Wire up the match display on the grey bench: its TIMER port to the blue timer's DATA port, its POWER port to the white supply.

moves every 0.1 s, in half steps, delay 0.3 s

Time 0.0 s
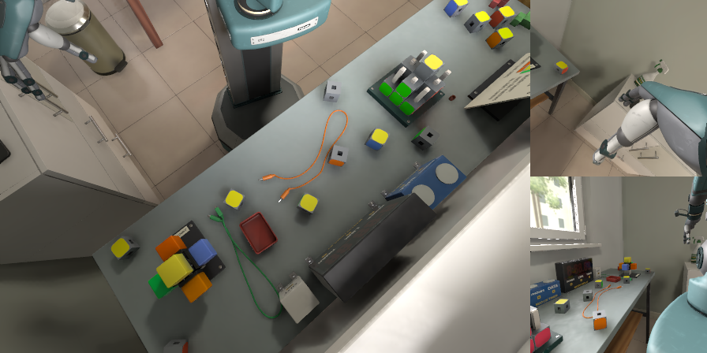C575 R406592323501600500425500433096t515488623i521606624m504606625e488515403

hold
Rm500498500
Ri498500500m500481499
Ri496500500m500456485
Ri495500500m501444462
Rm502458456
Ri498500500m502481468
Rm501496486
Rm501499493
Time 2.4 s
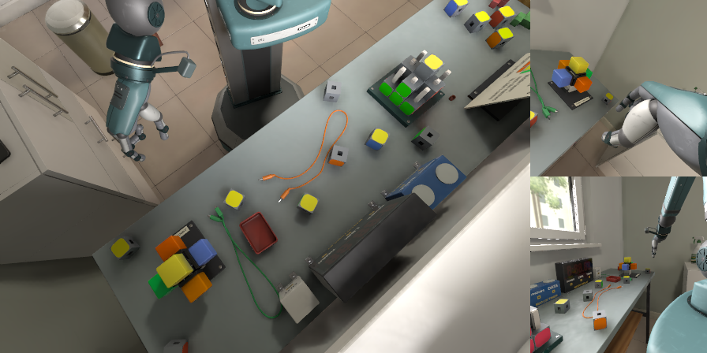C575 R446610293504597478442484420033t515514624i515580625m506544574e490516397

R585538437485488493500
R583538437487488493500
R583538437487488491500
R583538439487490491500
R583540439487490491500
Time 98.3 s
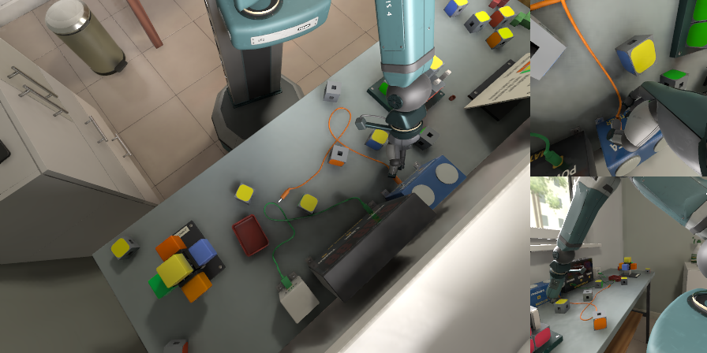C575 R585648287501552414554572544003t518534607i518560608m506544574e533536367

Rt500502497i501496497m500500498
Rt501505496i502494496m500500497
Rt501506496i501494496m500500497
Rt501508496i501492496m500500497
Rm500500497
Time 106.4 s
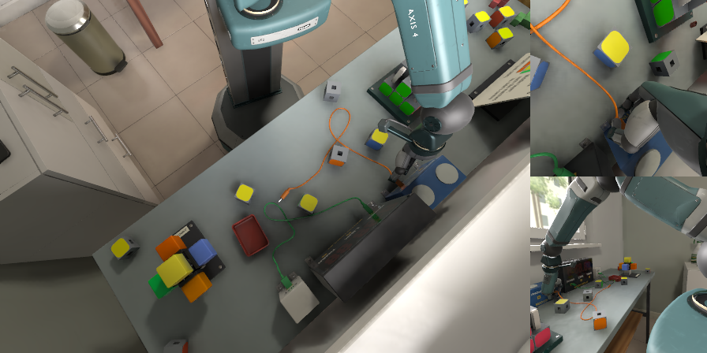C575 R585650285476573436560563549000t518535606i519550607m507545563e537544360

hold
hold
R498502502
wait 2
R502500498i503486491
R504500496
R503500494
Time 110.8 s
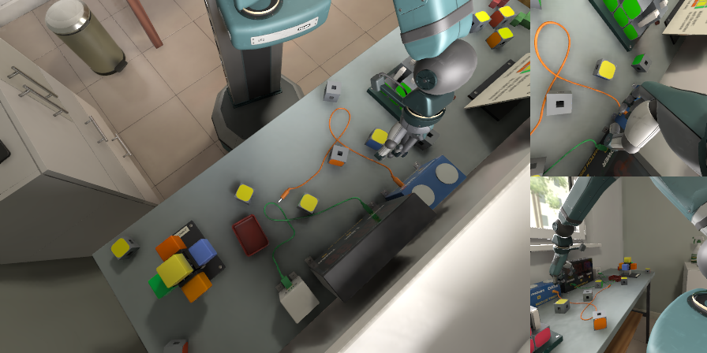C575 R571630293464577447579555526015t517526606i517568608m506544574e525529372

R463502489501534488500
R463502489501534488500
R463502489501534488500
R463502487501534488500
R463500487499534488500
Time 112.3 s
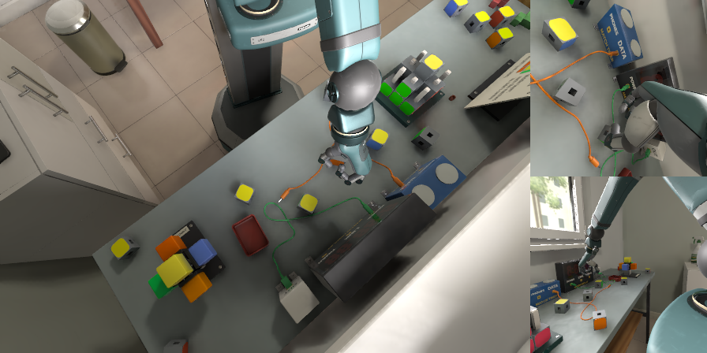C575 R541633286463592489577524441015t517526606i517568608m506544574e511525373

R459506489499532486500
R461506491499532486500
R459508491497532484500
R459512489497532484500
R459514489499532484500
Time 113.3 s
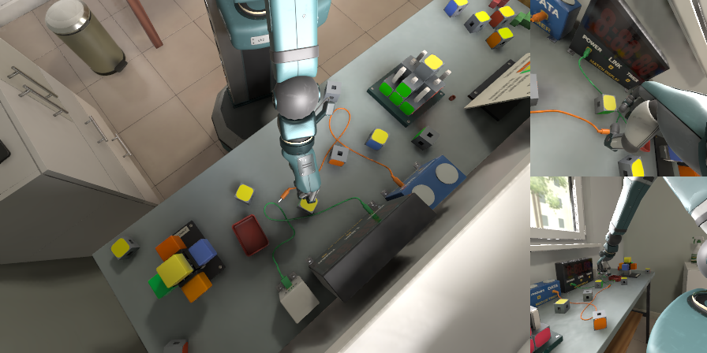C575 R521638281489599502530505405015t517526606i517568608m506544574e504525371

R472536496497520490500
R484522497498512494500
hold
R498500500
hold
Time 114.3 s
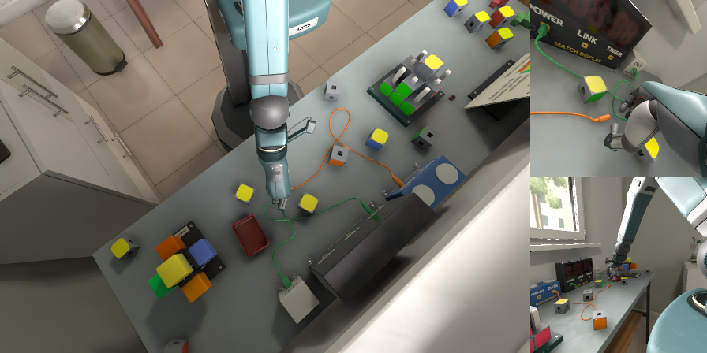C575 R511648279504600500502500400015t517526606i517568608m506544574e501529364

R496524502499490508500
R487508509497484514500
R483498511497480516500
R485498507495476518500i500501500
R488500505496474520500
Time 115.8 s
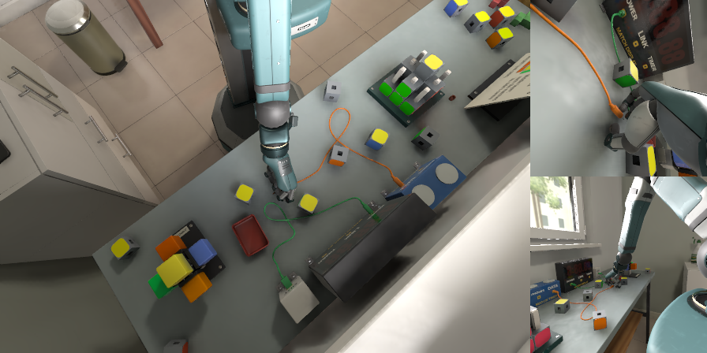C575 R508658282468593480553500415015t517526606i517568608m506544574e502532360

hold
hold
R500500500500500500500
hold
R510502501498496500500
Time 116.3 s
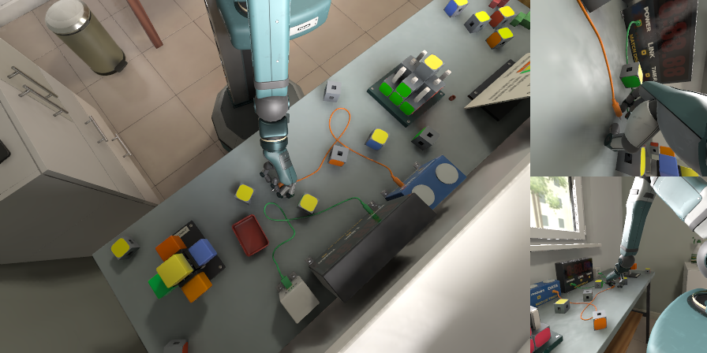C575 R506657282460586467564500423015t517526606i517568608m506544574e502532360

R520504502498494502500t501505500i501495500
R520504504500494502500
R514504503500496502500i500495500
R508504503t500502500i500496500
R504504502500498500500i500496500
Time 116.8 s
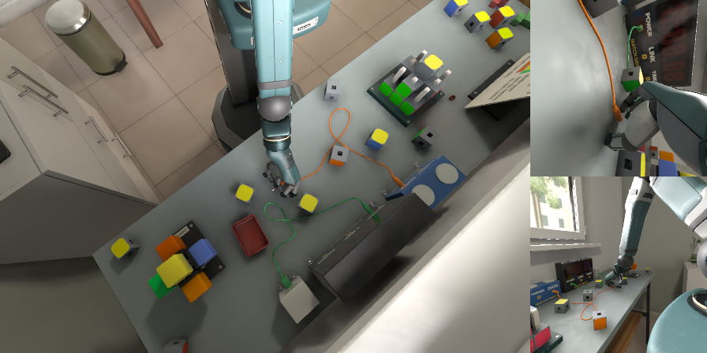C575 R509657282461585465566500425012t517528606i518565607m506544574e503532359

Rt500502501i500496501
R500504500500500500500t500503500i500496501
Rt500504500i500496501
Rt500504500i500495500
Rt500499500i500499500
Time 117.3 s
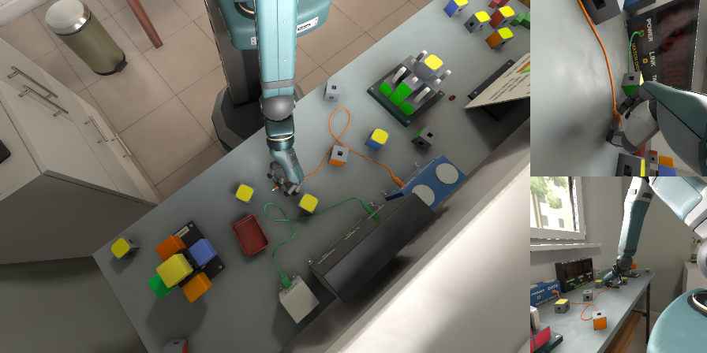C575 R510657282461585464568500426005t517532606i518560607m506544574e504532359

Rt501500499i501498499m500500499
Rt501503498i501497498m500500497
Rt501505498i501495498
R498500502t501506497i501495498m500500497
R500482502502498502500t501509496i501492496m500500497
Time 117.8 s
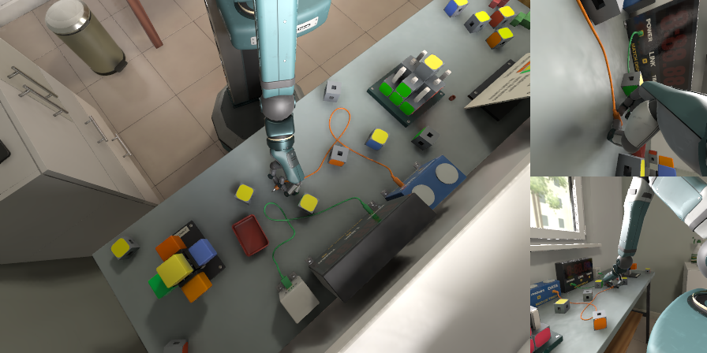C575 R510657282461585464567500426002t517533606i519557607m506544574e504532359

R502458500502494506500t501508496i501493496m500500497
R508442499503484514500t501506498i501494498m500500497
R512438497504476520500t501505498i501495499m500500497
R514444495504474524500m500500497
R514450495506472524500i500496498m500500497
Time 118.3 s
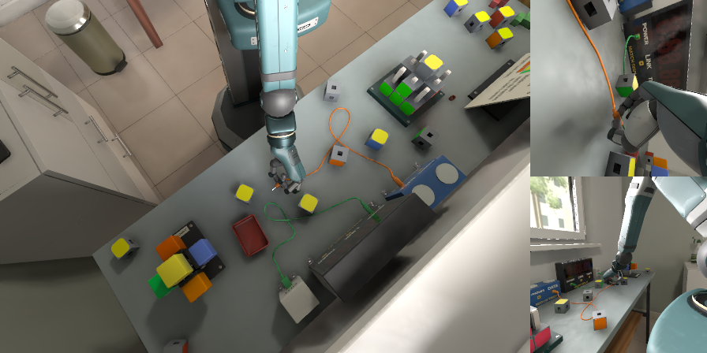C575 R511651282459584464570503429001t518534606i519557607m506544569e503529363

R516456497506472524500m500500497
R516460497506472524500
R514464495506472524500
R513466493504470522500m500501499
R515470489504470522500
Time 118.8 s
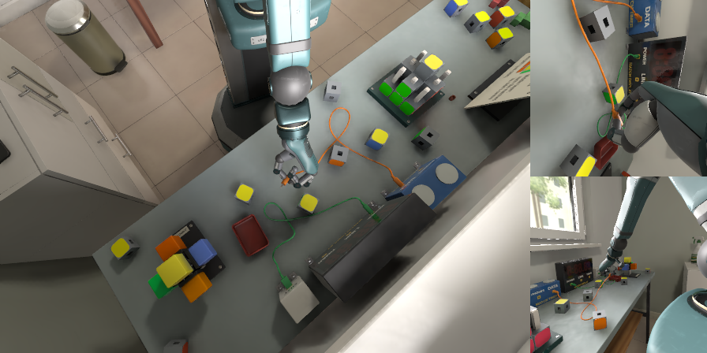C575 R514637281452576455583523450001t518534607i518556608m506544564e504523374

R517472487506470522500
R515478483506470522500i501495497
R514482481504470520500i501496497
R516488477504470520500t500506497i501495497
R518490470506470520500t500505498i501496498
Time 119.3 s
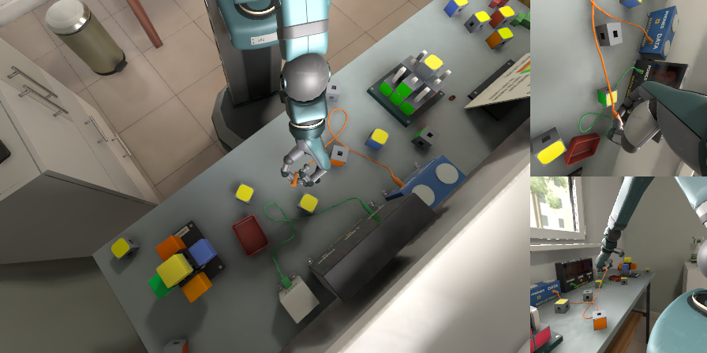C575 R518628278451567445587544476002t518534607i518556608m506545563e504522377

R517496466506470520500t500505497
R517502464504468520500t501506497i501494497
R517506464504468520500t501508496i501493496
R519506462504468520500i501492496
R519508464503468518500t501510495i502491495
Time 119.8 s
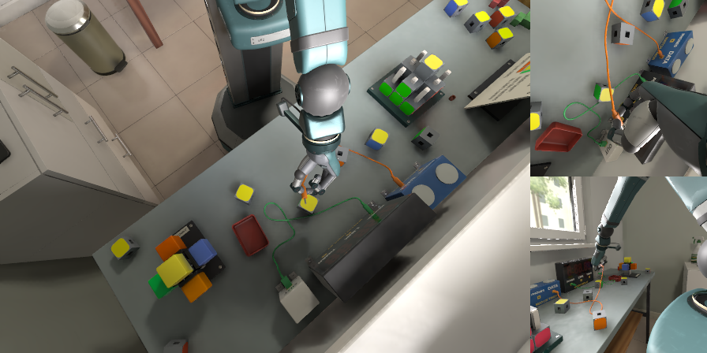C575 R523625270456561434579561503002t518534606i519557608m506545563e507524373

R519512466503468518500t501511494i502490494
R519514468505468518500
R521518468505468516500t500507496i501493496
R525528466503468516500t500505498i501496498
R527536466503470514500
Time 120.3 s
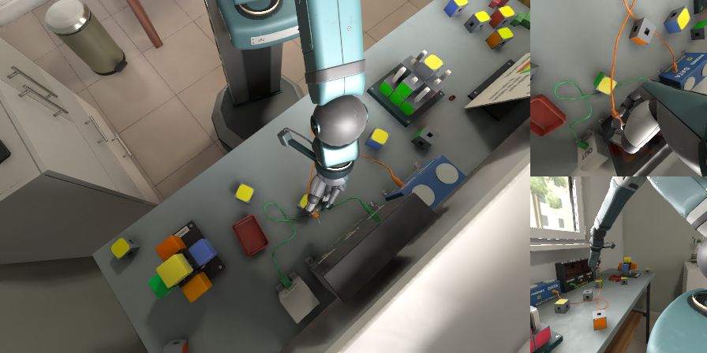C575 R529628260468557424562573528002t518534606i519557608m506545563e510530363

R526536470503480510500i501495497
R520532476500490504500t501506497i501494497
R511518487t501505498i501495498
hold
R500500502500500500500
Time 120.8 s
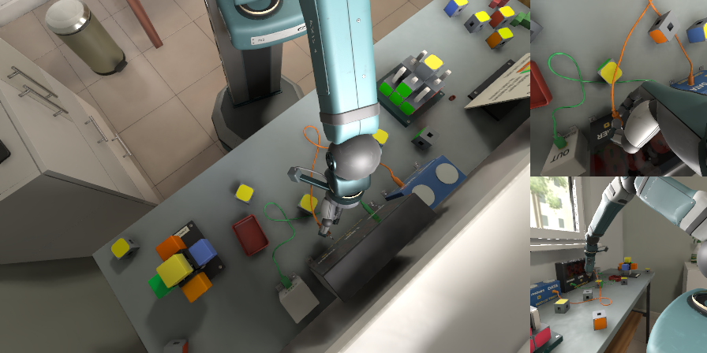C575 R536636251480557420544578545002t517534607i519557608m506545563e514539353

hold
R498504500
R491518491500502500500
R485534483500504500500
R480542480498506498500
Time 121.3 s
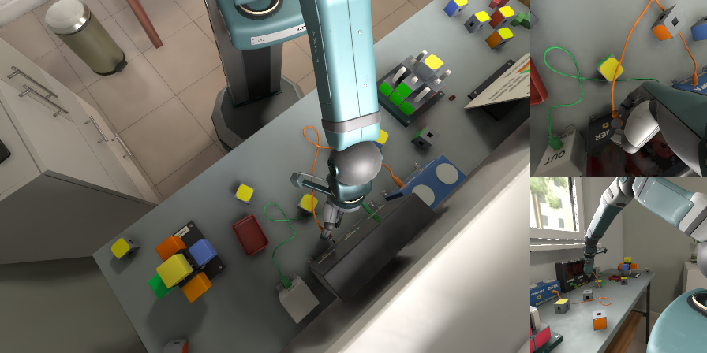C575 R537638250481557420544578545002t518534607i519556608m506545563e515541351

R480540480498506498500
R486530481
R495520484
R501510490
R503502492
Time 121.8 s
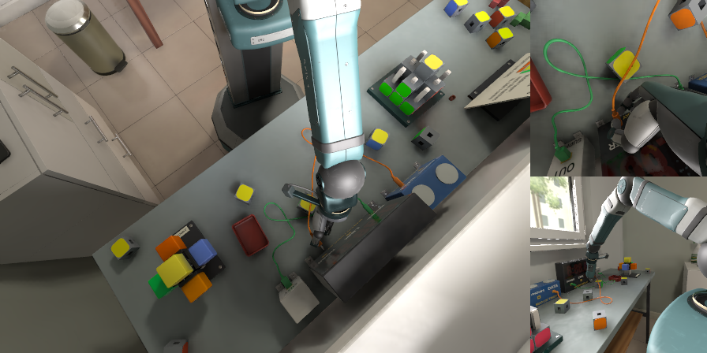C575 R532647245478556420546578543002t518534607i519556608m506545563e515547346

R505500494
R506500496
R504500496
R504498496
hold
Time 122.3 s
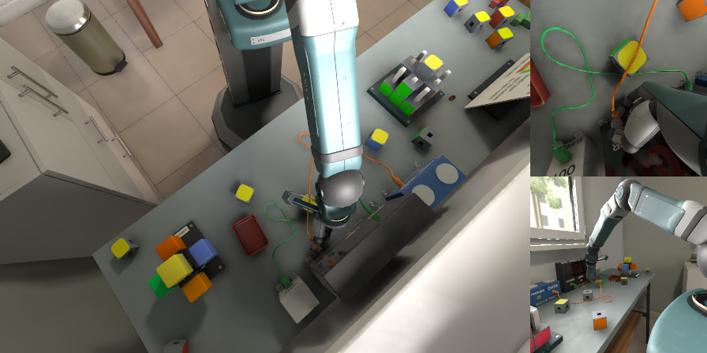C575 R533649242478556420546578543002t518534607i519556608m506545563e515550344

hold
hold
R502500498t500507496i501494496
R504500496t500508496i501493496
R503500494t500509496i501492496
R503500492t500510495i501491495
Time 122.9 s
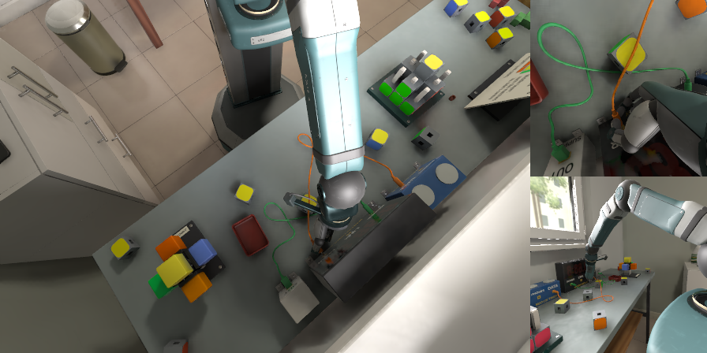C575 R534649242478556420546578542002t518534607i519556608m506545563e515551343

R505500492t501512494i502489494
R505498494t502514493i503488493
R505498494500498500500t502516492i503486492
R505500494t501517490i503485490
R503500494t501518489i504483488
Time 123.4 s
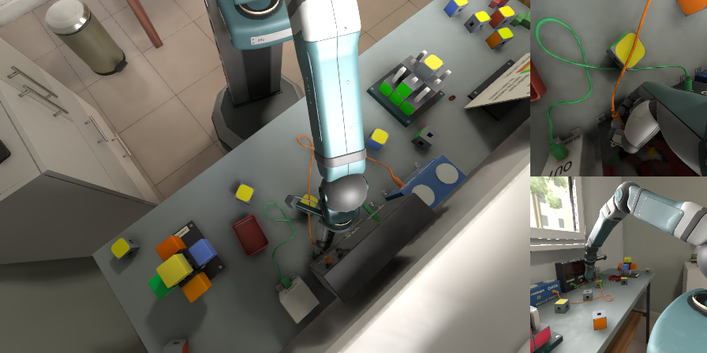C575 R534649240478556420546578543002t518534607i519556608m506545563e516552343

Rt500518489
hold
hold
R501498494t500519488i504482488
R503498492
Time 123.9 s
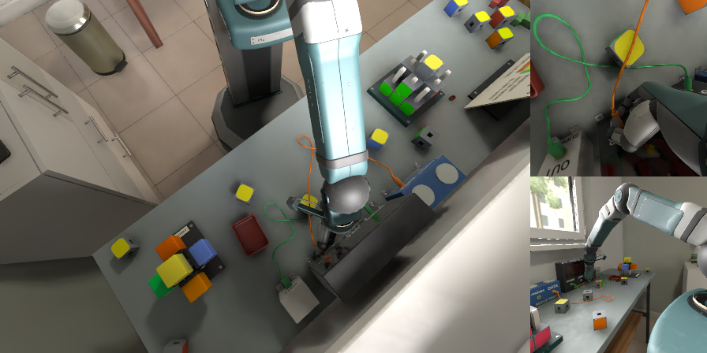C575 R535649240479557420545578543001t520535607i519556608m506545563e516553342

R505500492
R505500492
R503498492
R503498492
hold
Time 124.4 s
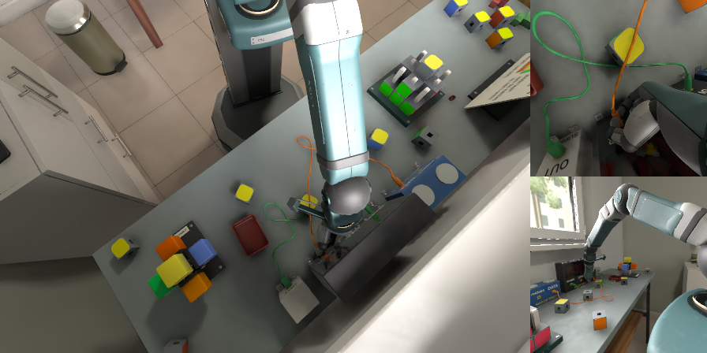C575 R536649239479557420545578543001t520534607i519556608m506545563e516553342

hold
R501500494
R500500498
R498500500
R498500502
R498500502t499520487
Rt498516490i503485490
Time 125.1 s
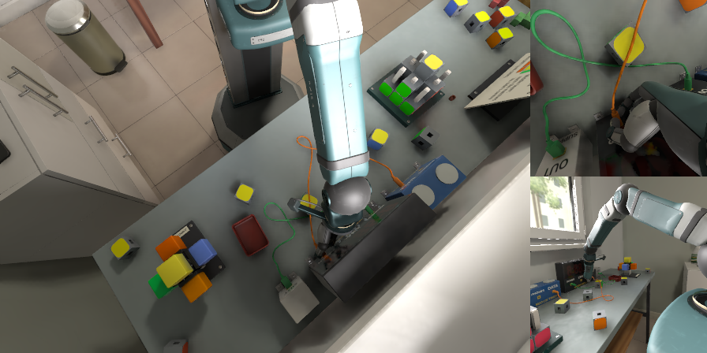C575 R536649239479556420545578543001t520534607i519556608m506545563e516553342

Rt497512493i502489493m500501498
Rm500501499
Rt499513492i502488492
R500502502t500515491i500487491
Rt500513493i500489493
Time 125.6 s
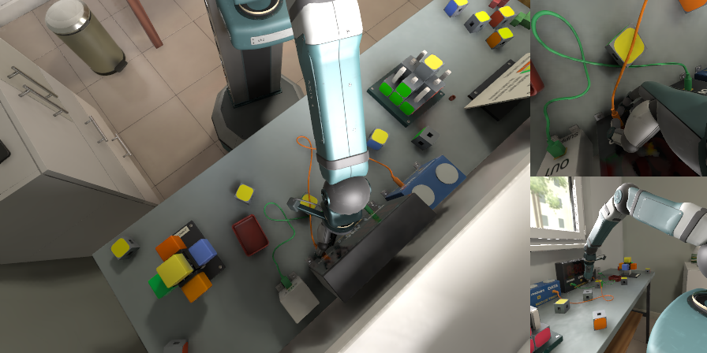C575 R535648239479556420546578543001t518534607i521556608m506545562e516553342

Rt500505498i502495498
R500498498t501499500i501501500
Rt500497500i498504500
R500500500t500495500i500506500
R500498502t499491500i499512499m500499505
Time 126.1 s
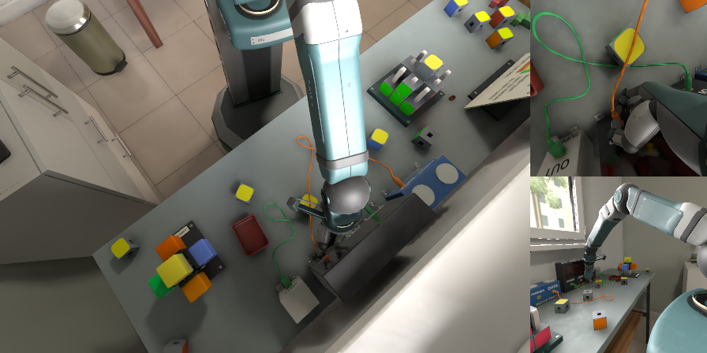C575 R535649240479556420546578543002t518533607i523555608m506546562e516553342

R500494506t500494501i498510500m500498507
R501490516t500498499i497506500m500500507
R500484528i498501500m500500506
R493474541500498500500i498499500m500500505
R488468547i498499500m500499504
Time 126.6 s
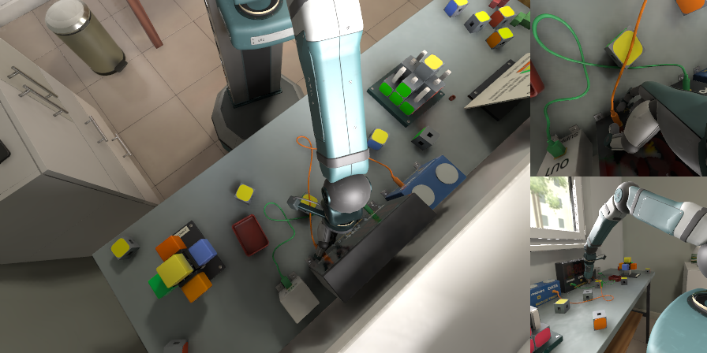C575 R535648240479556420545578543016t518525607i521567608m506544567e516552343

R491480533
hold
Rm500500501
R500500500
hold
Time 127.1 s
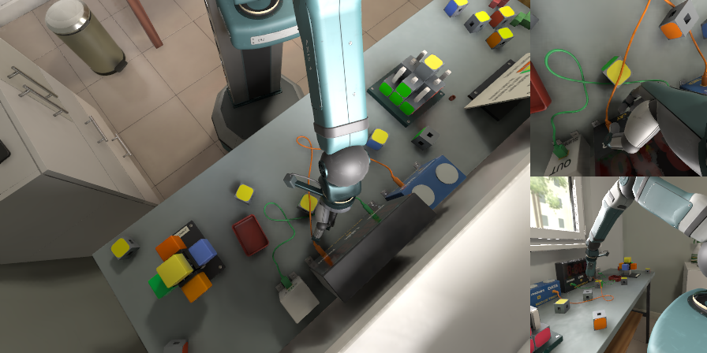C575 R534642250480556420545578543014t518526606i517567608m506544573e514543350

hold
R500472502
R499444506t499494500i499506500
R491424515t498490501i499511500
R484420523500502500500t498491501
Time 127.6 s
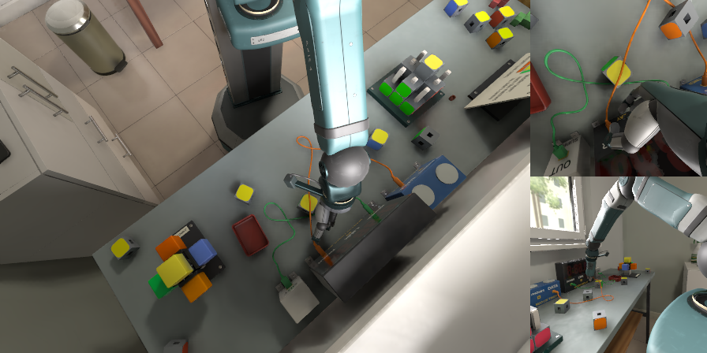C575 R534642250479556420545578543014t518526606i517567608m506544574e514543350

R473422534500504500500
R463428543500504500500t500498500
R458440546500506500500
R458452546502506500500
R463462539502506500500
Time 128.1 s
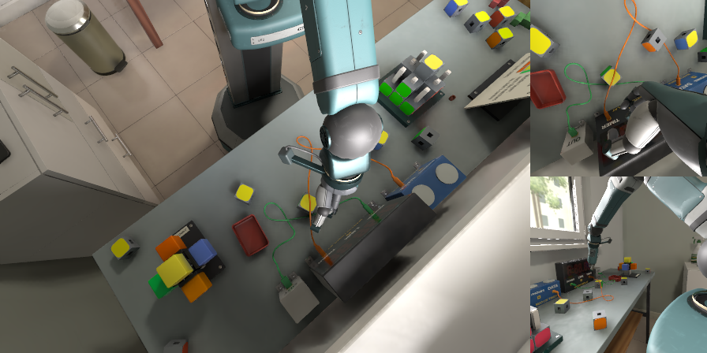C575 R530621256478556420546578542029t516516607i516578608m506544574e511532360

R470470529
R483484515500502500500
hold
hold
hold
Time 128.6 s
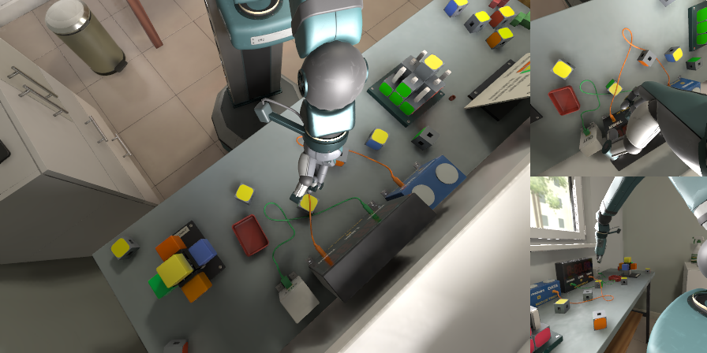C575 R520610267475556421548578540030t516516607i516578608m506544574e505523374

R498500500
hold
hold
hold
hold
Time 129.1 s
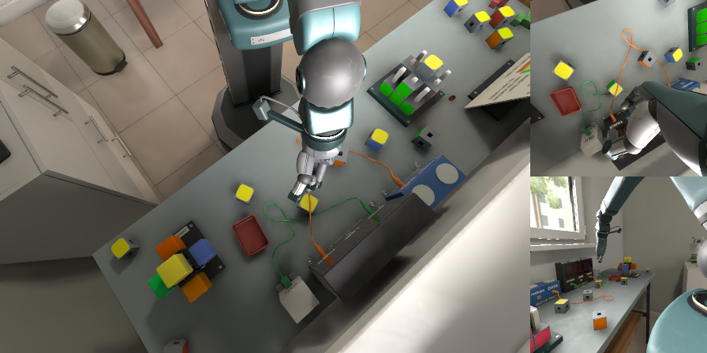C575 R520610267475556421548578540030t516516607i516578608m506544574e505523375

hold
hold
hold
hold
hold
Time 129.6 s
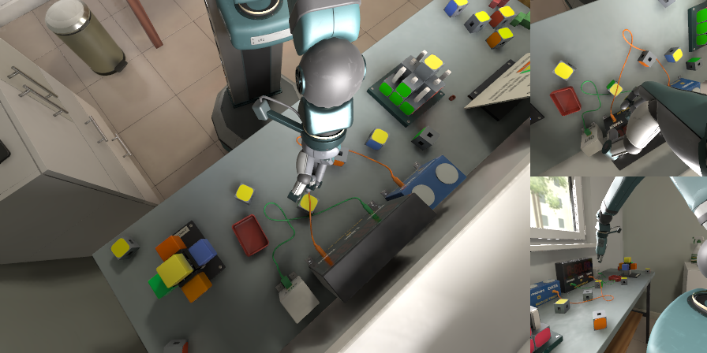C575 R520610267475556421548578540030t516516607i516578608m506544574e505523375

done
